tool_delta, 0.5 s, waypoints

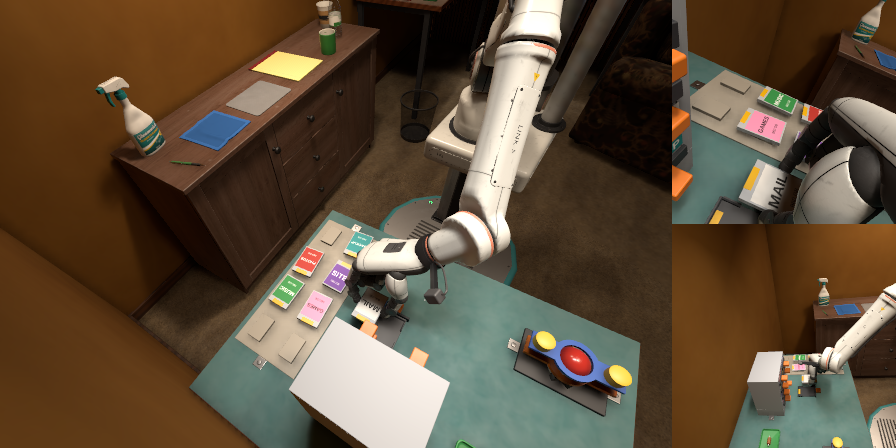R 31 672 307, -15 96 -22, -85 -1 53, 30, tips 21 31 177, 21 101 178, 9 64 89, -14 61 79, -31 59 72. Base. Camera 719, -5 78 62, 100 7 0

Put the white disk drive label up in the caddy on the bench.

R502451502501499499484t501519496i502481496m500500500r500500500l501499501 B500500500
